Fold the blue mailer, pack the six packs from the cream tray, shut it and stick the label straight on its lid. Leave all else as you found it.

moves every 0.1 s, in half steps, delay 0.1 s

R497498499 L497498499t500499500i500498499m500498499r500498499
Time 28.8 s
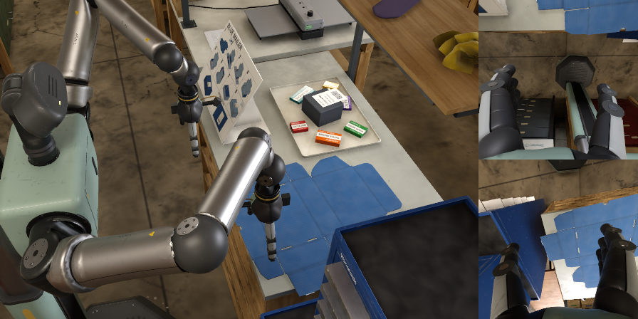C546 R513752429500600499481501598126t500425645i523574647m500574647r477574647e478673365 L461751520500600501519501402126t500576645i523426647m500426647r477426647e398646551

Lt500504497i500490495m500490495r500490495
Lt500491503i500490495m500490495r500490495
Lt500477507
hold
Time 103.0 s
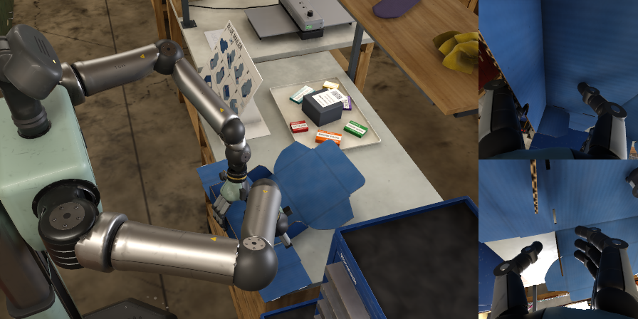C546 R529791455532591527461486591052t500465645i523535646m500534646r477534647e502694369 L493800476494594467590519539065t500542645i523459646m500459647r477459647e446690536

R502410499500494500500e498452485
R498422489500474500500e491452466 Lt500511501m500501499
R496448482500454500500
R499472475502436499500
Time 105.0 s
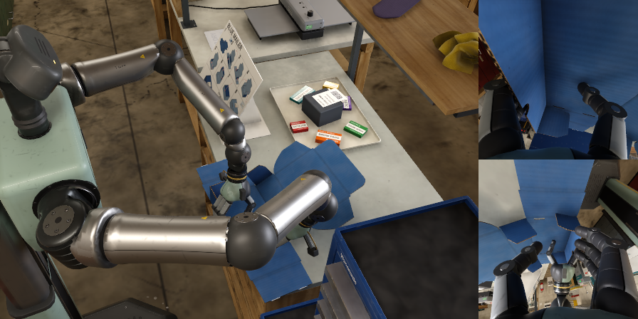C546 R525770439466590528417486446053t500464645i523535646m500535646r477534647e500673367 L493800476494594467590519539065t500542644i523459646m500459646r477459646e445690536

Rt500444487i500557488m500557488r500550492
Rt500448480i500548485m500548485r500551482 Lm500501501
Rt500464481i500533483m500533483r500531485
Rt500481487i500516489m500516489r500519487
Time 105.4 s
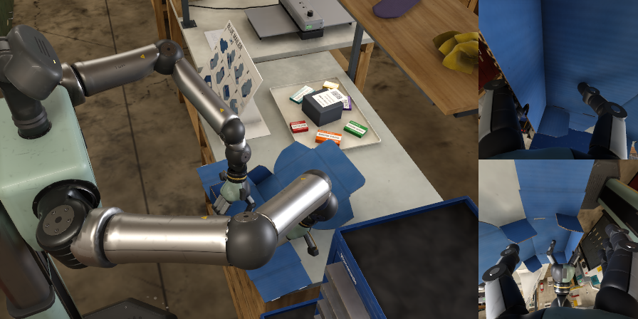C546 R525770439466590528417486446126t500417639i523587640m500587640r477583641e500673368 L493800476494594467590519539065t500542644i523459646m500459647r477459646e445690536

Rt500490492r500509493
Rt500494495i500503497m500503497 Lm500500499
Rt500496496
R502518503508498509500
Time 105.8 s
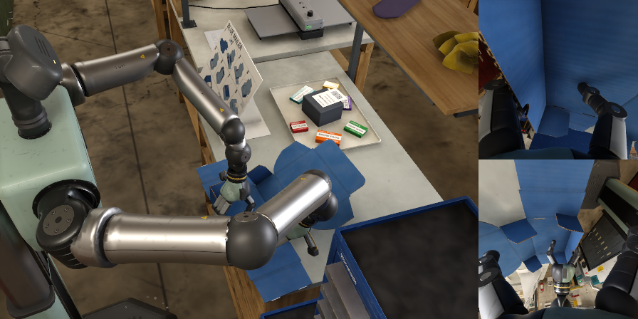C546 R525770439466590528417486446126t500399627i523602629m500602629r477601629e500673368 L493800476494594467590519539065t500542644i523459646m500459647r477459646e445690536

R507558512525496529500 Lt500510502r500508500
R512596516538496542500
R514610519537500541500
R508602521528504530500
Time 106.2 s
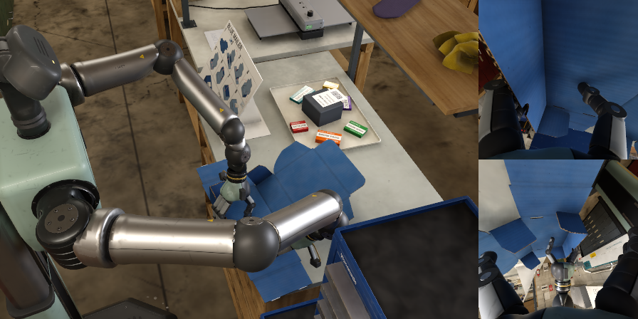C546 R526781441450577540422480441126t500398625i523602629m500602629r477602629e503686374 L493800476494594467590519539065t500542645i523459646m500459646r477459647e446690536

R502584518515504517500
R500558519 Lt500511501
R498532527 Lm500501501r500510499
R498514534
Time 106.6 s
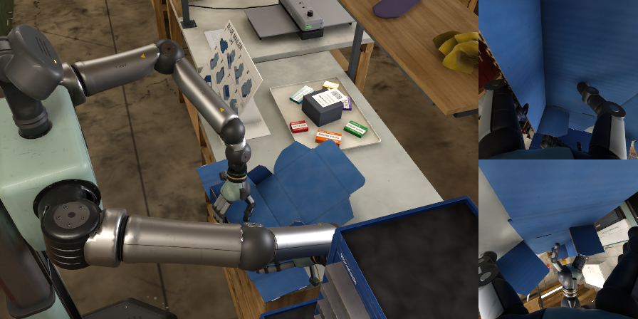C546 R527799445440562550424475440126t500398625i523602629m500602629r477602629e501707387 L493800476494594468590519539065t500541645i523459646m500458646r477458647e445690536

R498504539
R499500533 Lm500501500
R498500520
hold
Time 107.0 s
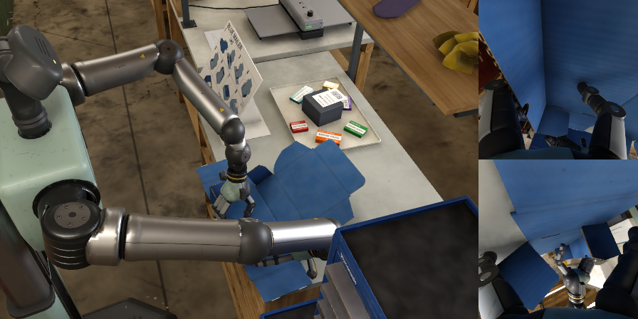C546 R526800453440563550424476440126t500397625i523602629m500602629r477602629e500710393 L493800476494594467590519539065t500541645i523459646m500459647r477459647e445690536

Lt500511500
hold
R492494498509500499500
R474478492527502495500
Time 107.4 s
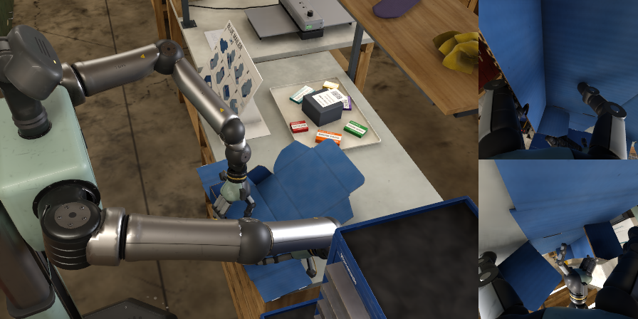C546 R526800453441563551423476440126t500397625i523602629m500602629r477602629e500710393 L493800476494594468590519539065t500541645i523459646m500459647r477459647e445690536

R458470486540504492500
R452478483541504491500 Lt500511501
R454492493533512492500t500501501
R466498516516532495500
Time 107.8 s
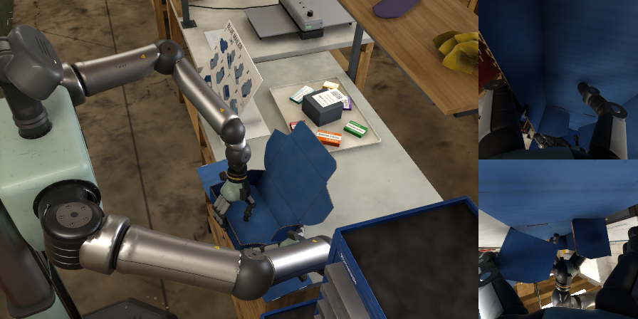C546 R519796451445551566421494439126t500397624i523602629m500602629r477602629e499711370 L493800476494594468590519539065t500542644i523459646m500459647r477459646e445690536

R480500529505542497500
R491506524502530499500
R495512515500514500500
Lt500510502
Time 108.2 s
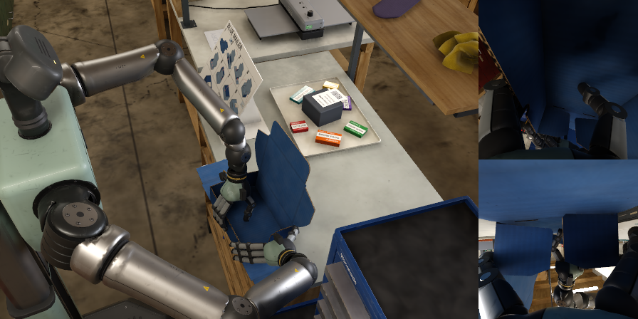C546 R515796455463547580409500458126t500397624i523602629m500602629r477602628e492718351 L493800476494594468590519539066t500542644i523459646m500459647r477460646e445690536

hold
hold
R498510501501498497500
R499510494501494497500 Lr500507499
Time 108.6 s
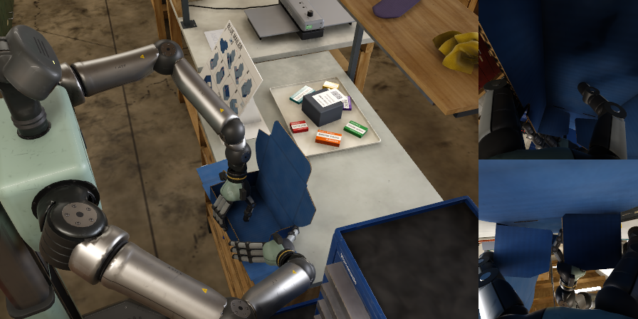C546 R515796455464547581408499460126t500397624i523602629m500602629r477603628e491718351 L493800476494594468590519540065t500542645i523459646m500459647r477460646e446690536

R499514494499494498500r500498502 Lt500510501r500507500
R496516498
R496516500t500502502
R496516500
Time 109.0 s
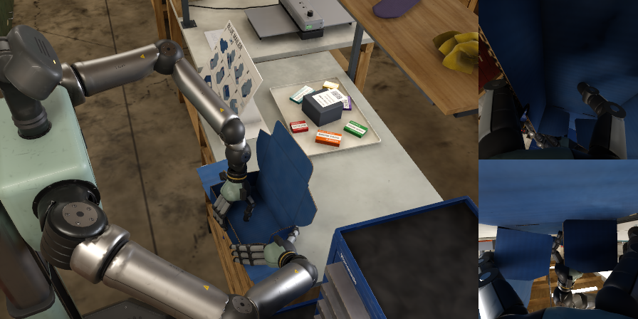C546 R515798454462547580410501457126t500397624i523602629m500602629r477603628e492718352 L493800476494594468590519539065t500541645i523459646m500459647r477459647e445690536

R496512500
hold
hold
Rt500503502
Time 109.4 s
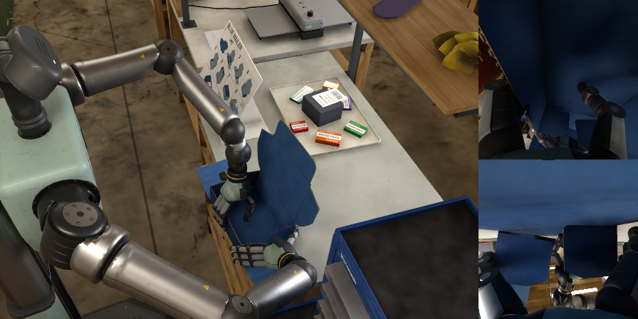C546 R515799454463548580410501457126t500397624i523602629m500602629r477603629e492719353 L493800476494594468590519539065t500541645i523459646m500459647r477459647e446690536

Rt500511511r500498502
Rt500510510
Rr500497502
Rt500508507r500496503
hold
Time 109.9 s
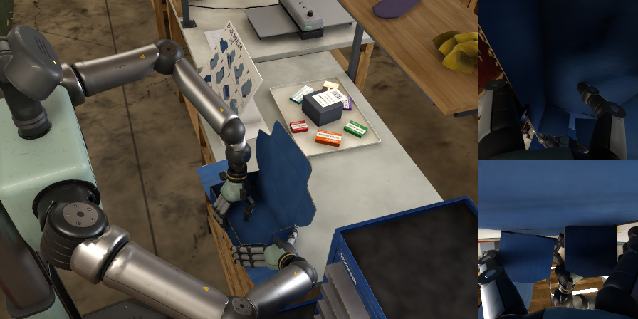C546 R515799453463548580409502458126t500400629i523602629m500602629r477601629e492719352 L493800476494594468590519540065t500541645i523459646m500459647r477459647e446690536

Rt499506505 Lt500511500
Rt499506505 Lr500507499
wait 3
R489506502
R487506498
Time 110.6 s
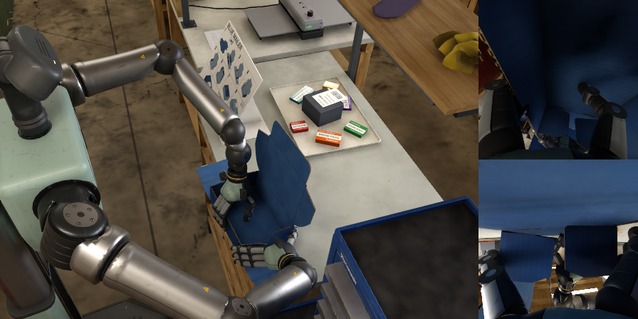C546 R515799453464547580409502458126t500400629i523602629m500602629r477601630e492719352 L493800476494594468590519539065t500542644i523459646m500459647r477459646e446690536

R486506497 Lt500511501
R486506497
Lt500511502r500507500
hold
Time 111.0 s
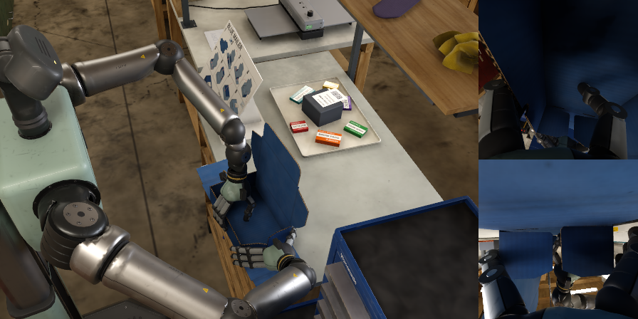C546 R514799452463547580410502457126t500401630i523602629m500602629r477599631e491718351 L493800476494594467590519539065t500542644i523459646m500459647r477459646e445690536

hold
hold
R491508501 L495520503m500500499
R493510500 L494516501t500511501r500508500
L494512501
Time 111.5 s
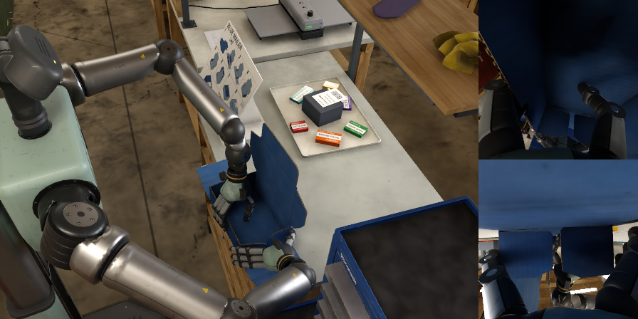C546 R514799452463547580410502457126t500401630i523602629m500602629r477599631e491718351 L493800476494594468590519539066t500542645i523459646m500459647r477459647e445690536

R492510498 L497510502
R492510498 L497510502t500509500
L497508502t500501500i500502500m500502500r500504499
L497506502t500491499i500506500m500506500r500506499
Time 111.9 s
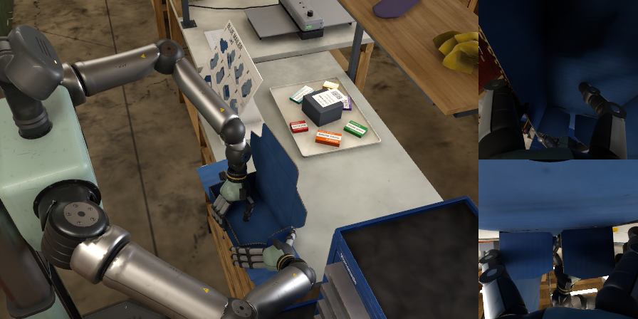C546 R514799452463548580410502457126t500401630i523602629m500602629r477599631e491718351 L492799475493594467590520539068t500544645i523459646m500459646r477460647e445690536

Lt500482497i500510499m500510499r500509498
L497504502t500484498i500507500m500508500r500509499
L499500503i500507500m500508500r500510499
L500498504t500510502i500495501m500496501r500498501
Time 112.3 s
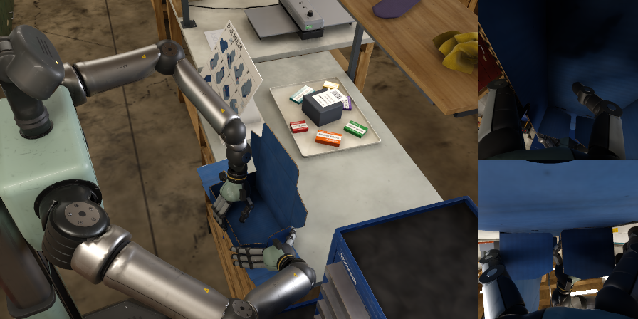C546 R515799452463548580410502457126t500402630i523602629m500602629r477599631e491718350 L492800475491594467589522539049t500530643i523465646m500464646r477462646e446690536

L500498504t500513501i500492500m500494500r500496500
L499498503t500512501i500490500m500493500r500495500
L498496501
Lm500499500
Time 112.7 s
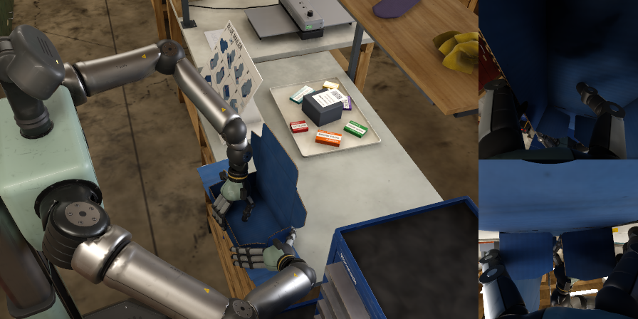C546 R515799452463548580410502457126t500402630i523602629m500602629r477600631e491718350 L492799476491594467589522539064t500540645i523458647m500458646r477457647e446690536

L496496500i500501500m500501500
Rr500498502 Li500503500
Lr500502499
L498500501r500503499
hold
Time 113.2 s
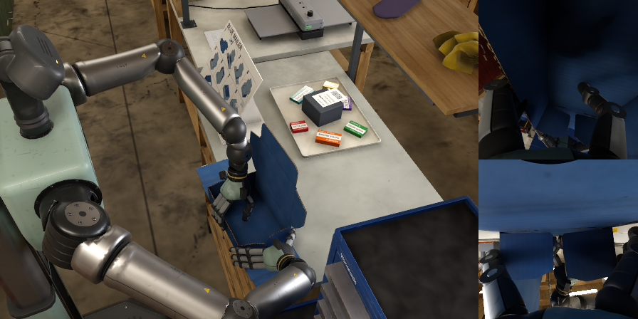C546 R514799452463548579410502457126t500402630i523602629m500602629r477600630e491718350 L492799476491594467589522539066t500542645i523459647m500458646r477457646e445690536

Rm500494506r500494505 Lr500503500
Rm500491507r500493506 Lr500504500
Rm500490508
Rm500490507r500495504
Lr500504500
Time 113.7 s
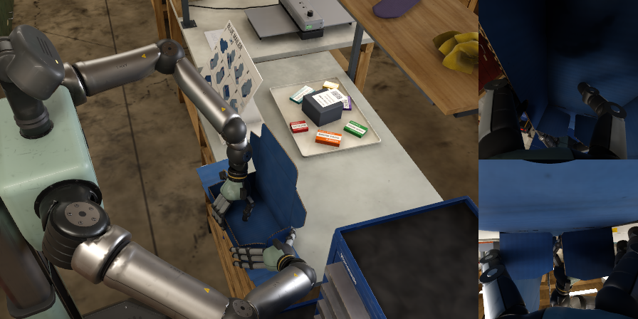C546 R514799452463548579410501457126t500402630i523602629m500595635r477599632e491718351 L492799475491594467589522539066t500542645i523459647m500458646r477458646e445690536

Rt500505504
Rm500494504r500497503
hold
hold
Lr500504500
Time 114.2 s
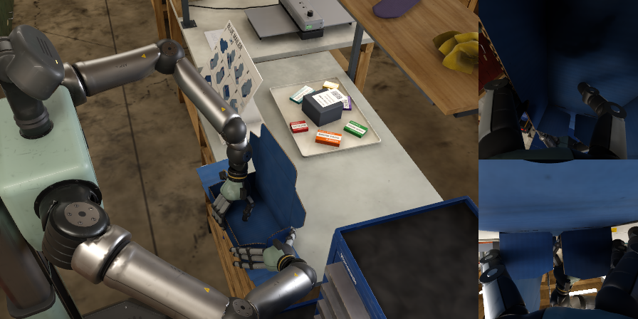C546 R514799452462548579410501456126t500402630i523602629m500591638r477600632e491718351 L492799475491594467589522539066t500542645i523459647m500458646r477459646e445690536

hold
hold
L494496501
L490490499
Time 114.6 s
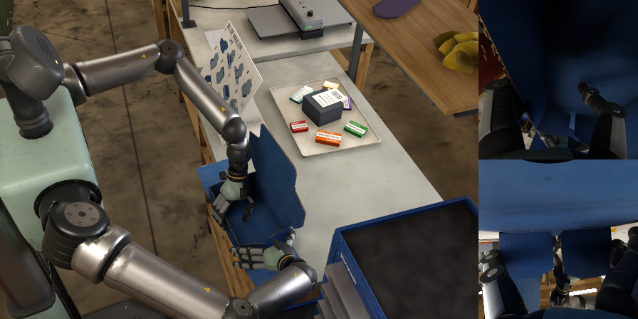C546 R514799452462548579410501456126t500402630i523602629m500590639r477599632e492718351 L492799475491594467589523539066t500542645i523459647m500459646r477459646e445690536

L489484497
L489478497r500499500
L488466496r500498500
L489450497r500497500
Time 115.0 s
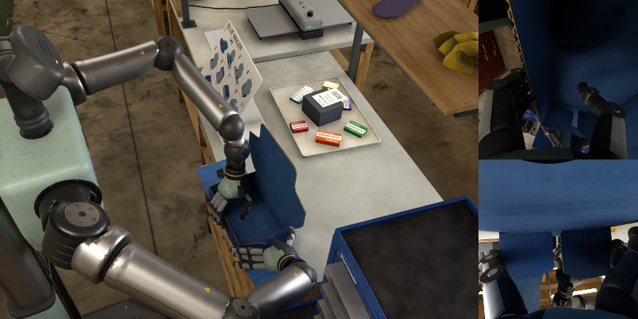C546 R514799452462548579410501456126t500402630i523602629m500590639r477599632e492718351 L490795475491594467589522539066t500542645i523459647m500459646r477462646e445688538

L492420498e491446505
L493394504501498502500
L489410523500482504500
L480444548499462510500
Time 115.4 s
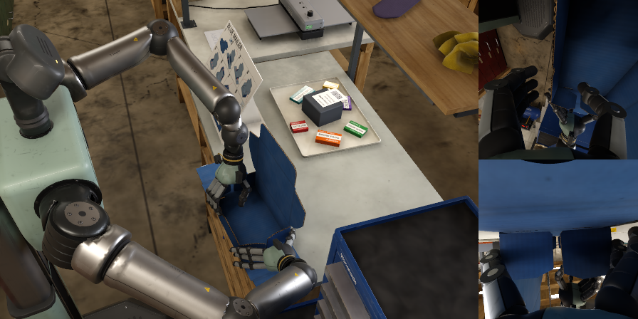C546 R514799452462548579410501456126t500402630i523602629m500590639r477599632e492718351 L489777475492594467588522541066t500542645i523459647m500459646r477459646e442677541

L475472570498444513500
L472488581498436515500
L470496584499432517500
L470496582501432516500
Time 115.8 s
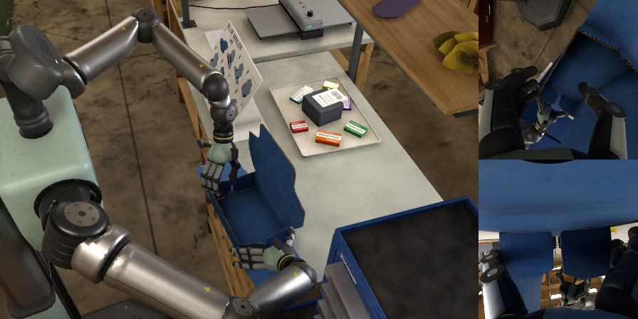C546 R514799452462548579410501456126t500402631i523602629m500590639r477599632e492718351 L483771490498593464560530574066t500542645i523459647m500459646r477459646e430676555

L471496579499432514500e429510556
L470494582499432514500e427506549
L470494582498432515500e429506541
L470494582499432517500
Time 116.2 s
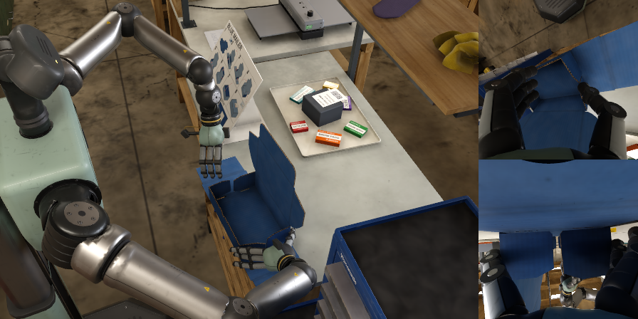C546 R514799452462548579410501456126t500402631i523602629m500590639r477599632e492718351 L477770507507593464512535593066t500542645i523459647m500459646r477459646e413678568

L471494579501432516500
L473494575501436513500
L483498545501462509500
L493500516499488503500
